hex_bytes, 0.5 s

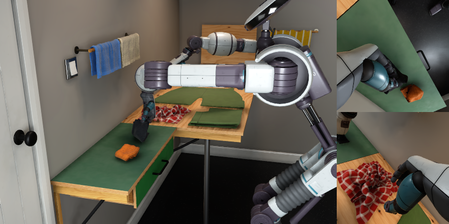R 42 510 2198, 1 100 0, -99 1 -16, 60, tips 21 17 153, 30 98 154, 6 98 154. L -132 615 1737, -26 35 -90, -9 -94 -33, 0, tips 20 -46 154, 30 -64 155, 4 -59 153. Base. Camera 1491, -1 31 95, 100 2 0

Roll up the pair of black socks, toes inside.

8008008008008008007E880080080080080080080080080077470D7C87D88547E4FFF800800800800800800800800800800800800
